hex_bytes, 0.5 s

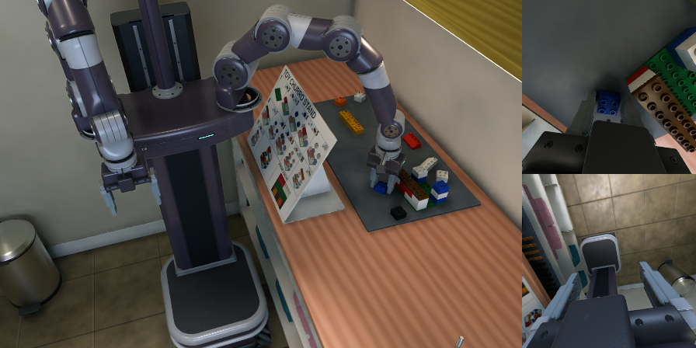R -343 751 765, 0 100 0, -96 0 -27, 94. L 308 947 997, 0 100 0, 82 0 -57, 41. Base. Camera 975, -4 66 75, 100 6 0

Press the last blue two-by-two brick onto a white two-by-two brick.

8027FC8008008008000008048047068087FF800FC2800800800
